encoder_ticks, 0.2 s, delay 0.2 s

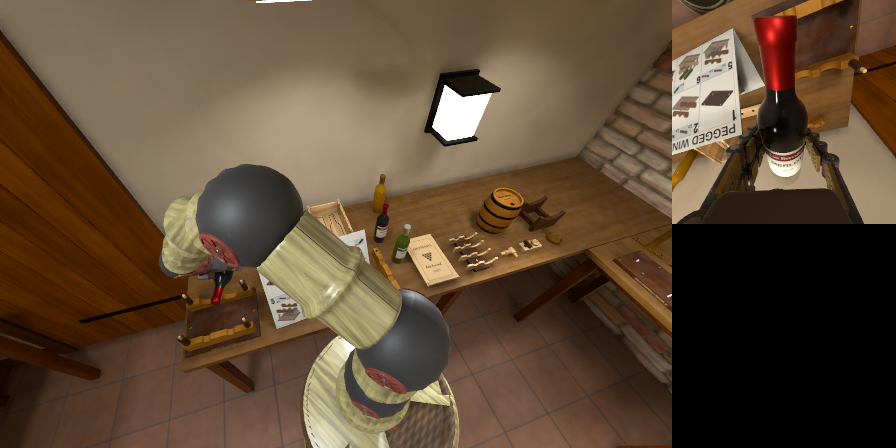R joints -14 0 46 94 -50 34 -77, 601 18 1123, 34 -36 -87, 74 68 1, 57. Torso joints 379. Base. Camera 29 134 1867, 42 -50 -76, -76 -65 0
1893,2047,2575,3122,1479,2432,1167,57,379,0,0,2048

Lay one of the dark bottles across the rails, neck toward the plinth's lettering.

1840,2141,2679,3043,1246,2333,1329,48,378,0,0,2048
